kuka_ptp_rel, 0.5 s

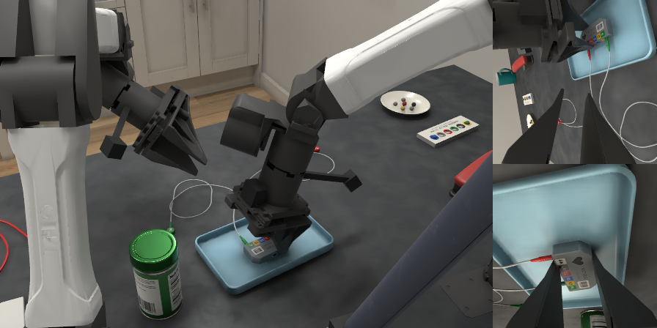R joints 60 12 114 39 81 -42, 233 -7 20, -1 30 -95, -97 -22 -6, 34. L joints 16 28 85 82 37 -20, 317 95 130, -37 -73 -58, 27 51 -82, 24. Camera -271 227 559, 76 -28 -58, -33 -94 1

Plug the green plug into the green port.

R: PTP_REL {A1 0.00, A2 0.25, A3 0.00, A4 -0.14, A5 0.02, A6 0.15}
R: GRIP(49.4)
L: PTP_REL {A1 0.00, A2 0.01, A3 -0.28, A4 0.14, A5 0.00, A6 0.00}
L: GRIP(23.5)
